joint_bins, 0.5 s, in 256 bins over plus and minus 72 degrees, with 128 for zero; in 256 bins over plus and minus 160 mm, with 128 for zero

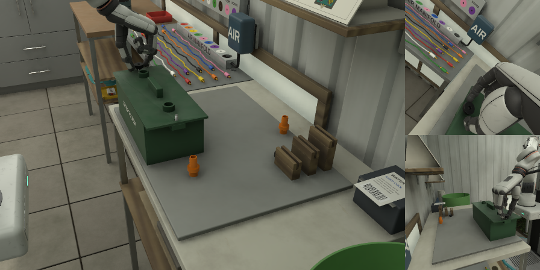R joints -45 12 104 -47 45 48, 539 391 162, 0 0 -100, 99 14 0, 16, tips 14 40 176, 29 93 178, 9 63 99, -14 59 88, -31 58 79. Torso joints 458. Base. Camera 321 -763 612, 30 80 -52, 94 -35 0

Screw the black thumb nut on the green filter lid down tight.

128 128 128 128 128 128 0 129 142 127 127 114 126 128 128 128 128 128 128 128 128 128 128 128 128 128
